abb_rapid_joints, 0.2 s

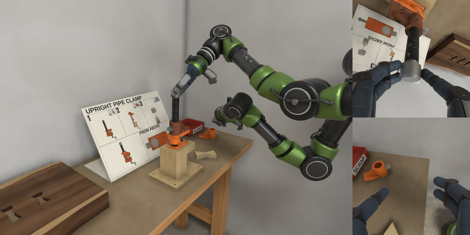R joints 7 9 123 -44 -89 152, 462 -455 145, -28 -72 -63, -95 31 7, 74, tips 0 -46 145, 12 45 147, -12 45 147. L joints -48 72 48 -57 -109 -64, 688 -242 341, 60 -11 -79, 18 98 0, 29, tips 0 23 145, 12 -24 147, -12 -22 146. Torso joints 495. Base. Camera 611 558 528, 9 -94 -33, -100 -10 1
T_ROB_R: MoveAbsJ [7.4,9.2,122.6,-44.0,-89.3,152.3], vmax, fine, tool0;
T_ROB_R: g_MoveTo 74.3;
T_ROB_R: Set_thumb [0.0,-46.2,145.5];
T_ROB_R: Set_index [11.5,45.2,146.8];
T_ROB_R: Set_middle [-11.5,45.2,146.8];
T_ROB_L: MoveAbsJ [-47.8,72.2,48.4,-57.2,-109.1,-63.9], vmax, fine, tool0;
T_ROB_L: g_MoveTo 29.3;
T_ROB_L: Set_thumb [0.0,23.4,145.0];
T_ROB_L: Set_index [11.5,-23.8,146.7];
T_ROB_L: Set_middle [-11.5,-22.3,146.5];
Set_torso [495.2];
Set_base [0.0,0.0,0.0];

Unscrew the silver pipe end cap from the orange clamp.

T_ROB_R: g_MoveTo 74.4;
T_ROB_R: Set_thumb [0.0,-45.8,145.7];
T_ROB_R: Set_index [11.5,44.6,146.8];
T_ROB_R: Set_middle [-11.5,44.6,146.8];
T_ROB_L: MoveAbsJ [-44.9,63.8,66.6,-48.4,-99.7,-83.9], vmax, fine, tool0;
T_ROB_L: g_MoveTo 33.9;
T_ROB_L: Set_thumb [0.0,26.4,145.0];
T_ROB_L: Set_index [11.5,-26.8,146.7];
T_ROB_L: Set_middle [-11.5,-25.3,146.5];
Set_base [0.0,0.1,0.0];
